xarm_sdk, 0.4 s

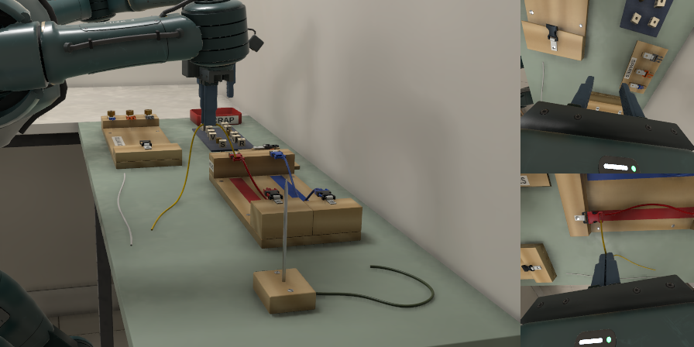R 413 56 941, 0 1 -100, 19 -98 -1, 0. L 475 262 952, 0 0 -100, 100 -1 0, 47. Base. Camera 120 -1278 1222, 27 92 -27, 96 -28 2
right.set_servo_cartesian([413.4, 55.8, 941.0, -179.7, 0.1, 10.7])
right.set_gripper_position(4)
left.set_servo_cartesian([474.6, 261.9, 952.5, 179.9, 0.2, 89.4])
left.set_gripper_position(364)
base.move(0.0, 0.0, 0.0)

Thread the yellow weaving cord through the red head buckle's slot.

right.set_servo_cartesian([412.2, 55.8, 931.5, -179.6, 0.0, 10.7])
right.set_gripper_position(0)
